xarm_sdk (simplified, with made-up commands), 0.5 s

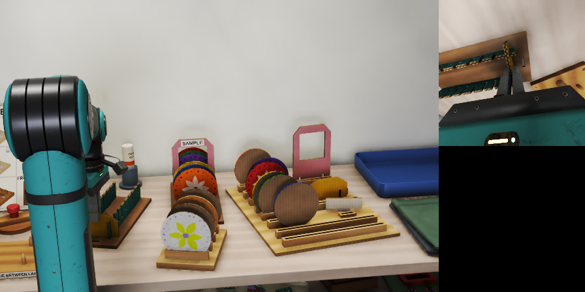R 604 26 62, 0 0 -100, -97 25 0, 5. Camera -862 -190 716, 95 -6 -32, -7 -100 -3
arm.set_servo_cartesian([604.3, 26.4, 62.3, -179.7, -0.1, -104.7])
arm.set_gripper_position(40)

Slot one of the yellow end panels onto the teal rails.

arm.set_servo_cartesian([604.5, 25.6, 61.8, -179.7, -0.2, -104.7])
arm.set_gripper_position(159)
